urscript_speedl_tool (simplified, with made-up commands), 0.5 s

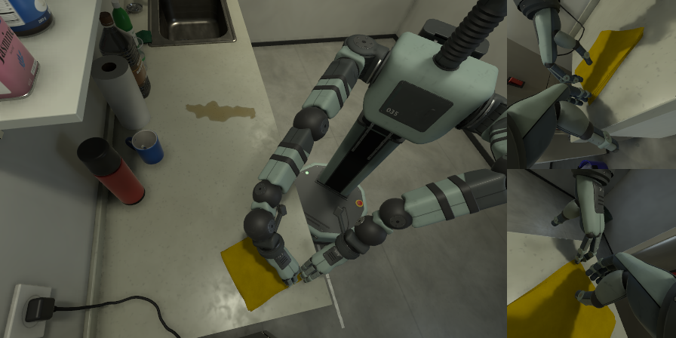R 132 711 99, 3 100 -1, 69 -3 -72, 31, tips 13 18 104, 17 61 105, 3 62 105, -10 63 102. L 229 735 112, 0 100 -5, 86 2 51, 81, tips 13 10 103, 18 -89 104, 3 -89 105, -11 -90 102. Camera 755, 6 87 49, 100 -7 0

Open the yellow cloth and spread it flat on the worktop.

right: speedl(in_tool([0.000, 0.000, 0.000, 0.00, 0.00, 0.00]), a=5)
right: rq_move(150)
right: set_thumb([0.000, 0.000, 0.000])
right: set_index([0.000, 0.000, 0.000])
right: set_middle([0.000, 0.000, 0.000])
right: set_ring([0.000, 0.000, 0.000])
left: speedl(in_tool([0.000, 0.000, 0.013, 0.00, 0.00, 0.00]), a=5)
left: rq_move(0)
left: set_thumb([0.000, 0.000, 0.000])
left: set_index([0.000, 0.000, 0.000])
left: set_middle([0.000, 0.000, 0.000])
left: set_ring([0.000, 0.000, 0.000])
